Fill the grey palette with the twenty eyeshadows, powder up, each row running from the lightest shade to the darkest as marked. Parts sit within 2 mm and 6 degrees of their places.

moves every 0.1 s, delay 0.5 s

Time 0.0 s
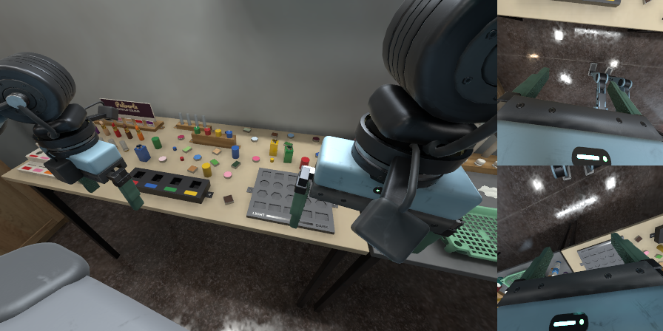C542 R533560279500600499407501537110e604517254 L434577310500600500593500463110e366526276 E521542

hold
B503502503
B511506511
B521513521
B532520531
B541525540
B547529547
B552533552
B554535555
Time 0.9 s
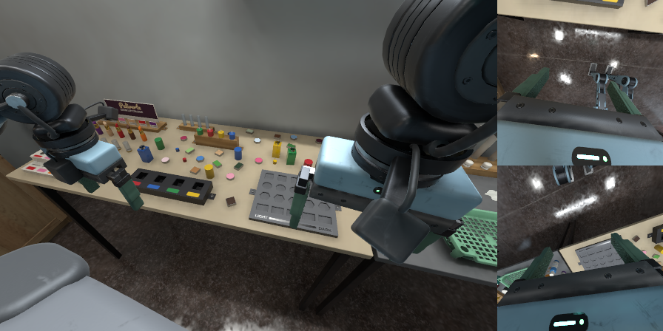C542 R533560279500600500407500537110e604518255 L434577311500600500593500463110e365526277 E521542

B554535555
B552533553
B548530548
B541527542
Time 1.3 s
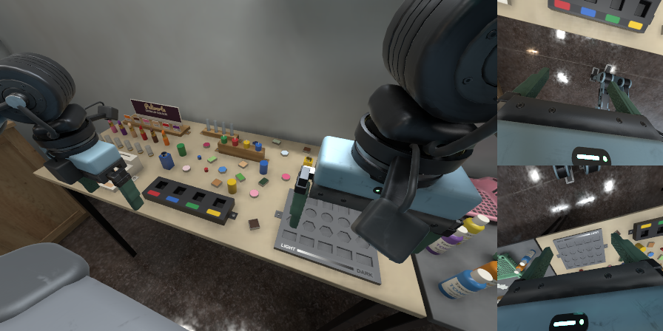C542 R533560279500600500407500537110e604517254 L434577311500600500593500463110e365526276 E521542

B534522535
B525515525
B514508515
hold
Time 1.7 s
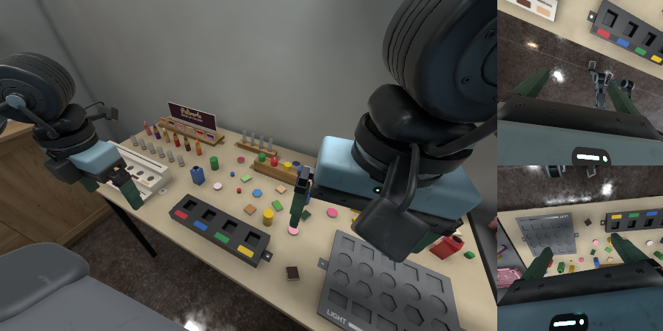C542 R533560279500600499407501537110e604517253 L434578310500600500593500463110e366526275 E521542

hold
hold
hold
hold
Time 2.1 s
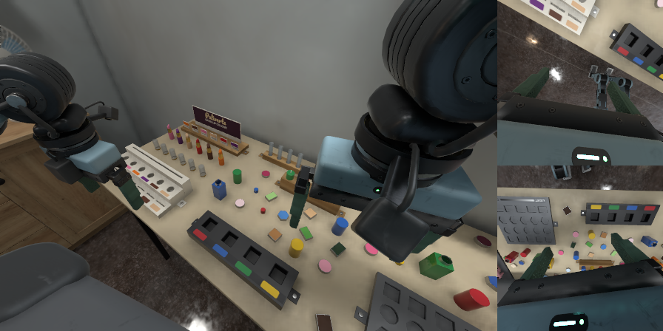C542 R533560279501600499407501537110e604517252 L434578310500600499593499463110e366526275 E521542

hold
hold
hold
E487502
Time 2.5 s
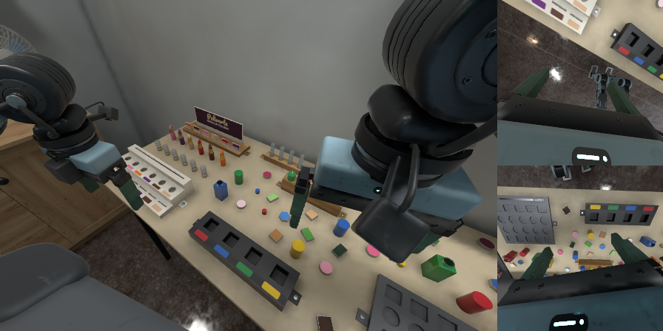C542 R533560279500600500407501537110e604517254 L434577310500600500593500463110e366526276 E521542

E461506
E427511
E395515
E373518
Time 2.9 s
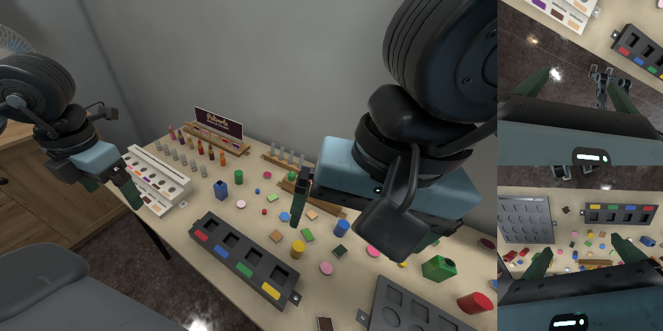C542 R533560279500600499407501537110e604517254 L434577310500600500593500463110e366526276 E521542

E365520
E373519
E395515
E429510
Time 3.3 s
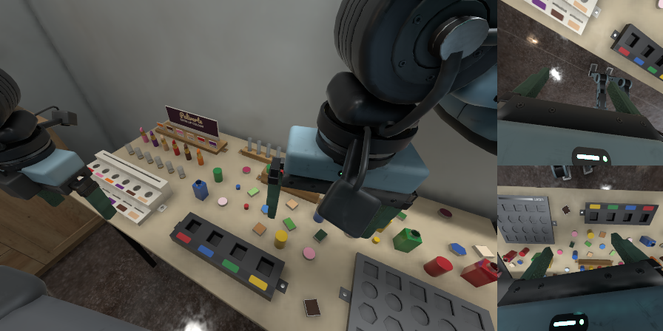C544 R519559286501600500401501513110e595517278 L416577292500600500599500487110e358525241 E507544

hold
hold
hold
hold
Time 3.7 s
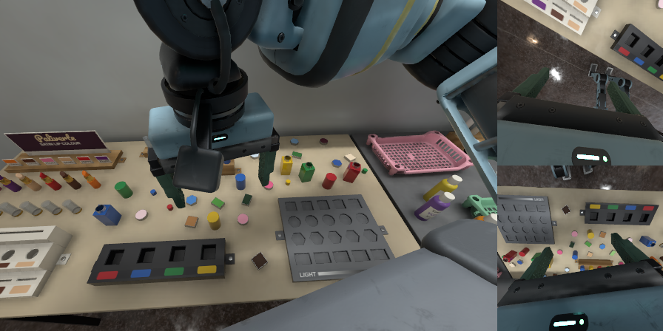C549 R487558287501600500409501459110e555515320 L396575239500600500591500541110e372524165 E475549

hold
hold
R500500500500500500460
R500500501500500500460
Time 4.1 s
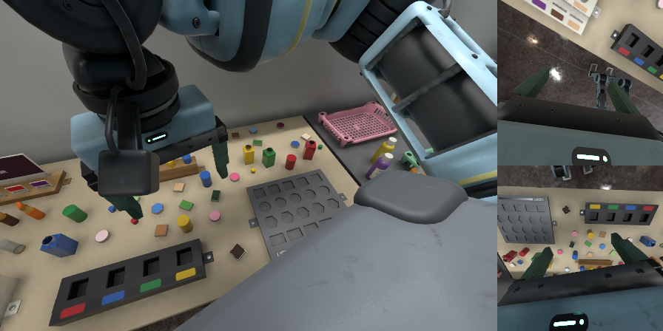C550 R479557285501600500415501448110e542515327 L395575225500600500585500552110e382523149 E468550

R501501502500501500460
R504503505500505500460
R508504510500509500460
R512506516500513500470
R515508520500517500500
R517509522500519500500
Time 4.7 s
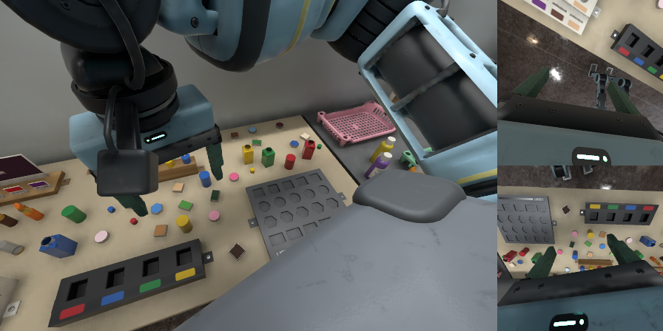C550 R479558286501600500415501448081e543515327 L395575225500600500585500552110e382523149 E468550

R518510523500519500500
R518510523500519500500
R517509522500519500500e529504503
R517509522500519500500
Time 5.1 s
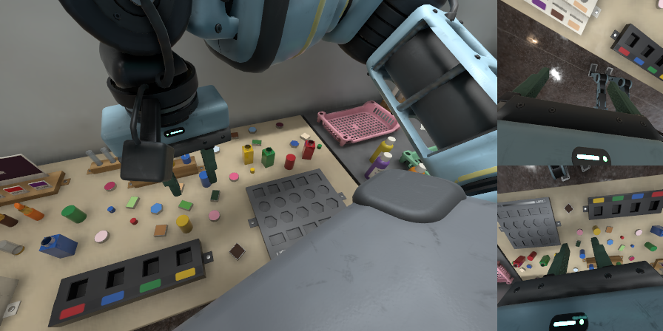C550 R484560292501600500406501465040e550517329 L395575225500600500585500552110e382523149 E468550

R517509523500519500500
R517510523500519500500
R517510523500519500500
R518509523500519500500
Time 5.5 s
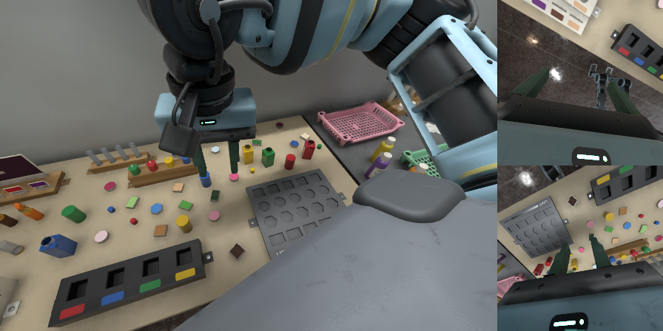C550 R492564301500600500400500493040e562519331 L395575225500600500585500552110e382523149 E468550

R518509523500519500500
R517509523500519500500
R517510523500519500500e522505496
R517510523500519500500e520502495
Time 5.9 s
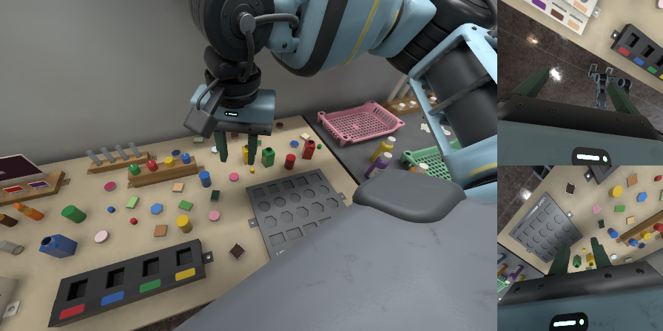C550 R499569311500600499402500522040e573523331 L395575225500600500585500552110e382523149 E468550

R517509523500519500500e521504495
R517509523500519500500
R518510523500519500500
R517509523500519500500
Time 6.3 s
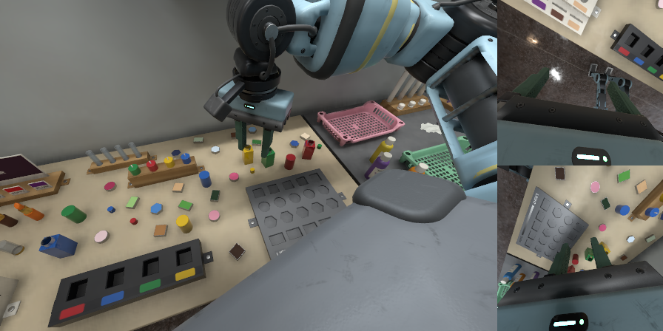C550 R507573321500600499412500548040e583526330 L395575225500600500585500552110e382523149 E468550

R517509523501519500500
R517509522501519500500
R517510523500519500500
R518510523500519500500
